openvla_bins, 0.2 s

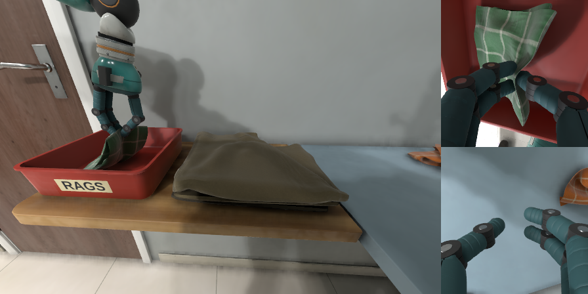R 481 -36 104, 0 91 42, 51 -36 78, 21, tips 0 -19 146, 12 18 146, -12 18 147. L -234 -40 344, -25 87 42, 97 24 7, 0, tips 0 10 145, 12 -5 146, -12 -4 146. Base. Head 30 25. Camera 171, 0 -91 -42

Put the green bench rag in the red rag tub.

128 128 128 128 128 128 41 128 128 128 128 128 128 128 128 128 130 133 130 128 128 128 0 128 128 128 128 128 128 128 128 128 128 128 128 128 128
